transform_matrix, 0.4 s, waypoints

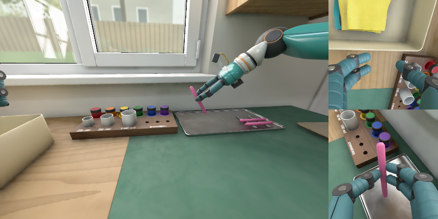R 562 -233 124, 39 60 -70, 85 -52 3, 7, tips 0 -13 145, 12 12 146, -12 11 147. L 446 264 163, 18 -1 -98, 98 0 18, 42, tips 0 30 145, 12 -29 147, -12 -29 147. Base. Head -12 22. Camera 199 -19 233, 91 -19 -37, -21 -98 0
right matrix: 0.345 0.854 0.389 0.562 0.609 -0.519 0.600 -0.233 0.714 0.030 -0.699 0.124; gripper: 0.007; thumb: 0.000 -0.013 0.145; index: 0.012 0.012 0.146; middle: -0.012 0.011 0.147
left matrix: 0.003 0.984 0.176 0.446 1.000 -0.002 -0.008 0.264 -0.008 0.176 -0.984 0.163; gripper: 0.042; thumb: 0.000 0.030 0.145; index: 0.012 -0.029 0.147; middle: -0.012 -0.029 0.147
base: 0.000 0.000 0.000
head: -0.209 0.383

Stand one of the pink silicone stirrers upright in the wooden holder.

right matrix: 0.299 0.801 0.518 0.562 0.448 -0.598 0.665 -0.182 0.842 0.033 -0.538 0.124; gripper: 0.000; thumb: 0.000 -0.007 0.143; index: 0.012 0.007 0.145; middle: -0.012 0.008 0.145
left thumb: 0.000 0.031 0.145; index: 0.012 -0.030 0.147
head: -0.203 0.401
